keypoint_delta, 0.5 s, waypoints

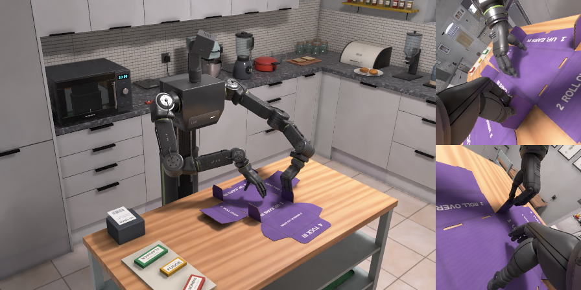R 188 1069 1771, -2 100 1, 89 2 -45, 81, tips 13 -10 103, 18 89 104, 5 86 106, -10 90 102, -24 88 86. L 333 1046 1765, 5 100 -7, 84 -1 54, 0, tips 13 -34 104, 17 -44 106, 1 -42 105, -10 -40 102, -23 -40 92. Base. Camera 1107, 1 42 91, 100 -1 0

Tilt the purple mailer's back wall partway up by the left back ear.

R496501486492501458513498541t500500500i499501500m498503499r499500500l501500500 L500501500499500499499500499t502467481i499521490m503510494r501505497l500499500 B500500500
